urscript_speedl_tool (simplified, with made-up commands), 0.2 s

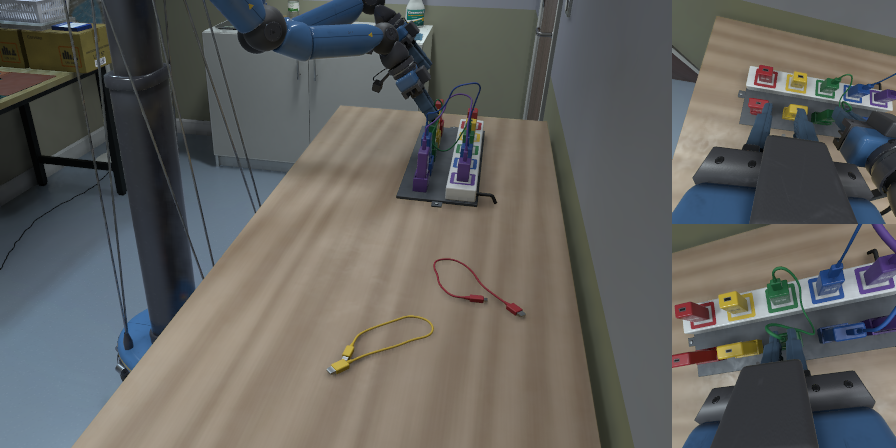R 245 499 1515, 58 81 -14, -26 2 -97, 12. L 240 414 1661, 66 73 -18, -25 -1 -97, 34. Base. Camera 1478, 0 48 88, 100 0 0

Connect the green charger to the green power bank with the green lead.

right: speedl(in_tool([-0.008, -0.001, 0.018, 0.00, 0.00, 0.00]), a=5)
right: rq_move(255)
left: speedl(in_tool([0.000, 0.000, 0.000, 0.00, 0.00, 0.00]), a=5)
left: rq_move(164)
set_base([0.000, 0.000, 0.00])
